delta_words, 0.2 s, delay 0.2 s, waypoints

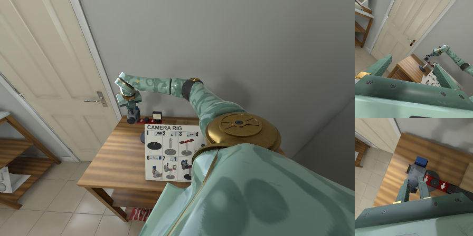R -270 383 579, -24 89 39, 86 1 52, 22. L -415 302 -153, -27 7 96, 86 -42 27, 110. Base. Head -63 38. Camera 646, 0 62 79, 100 0 0

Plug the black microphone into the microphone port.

R left 1 down 15 away 2 cw 1 close 22 L away 2 tipaway 0 B500500500 E501500
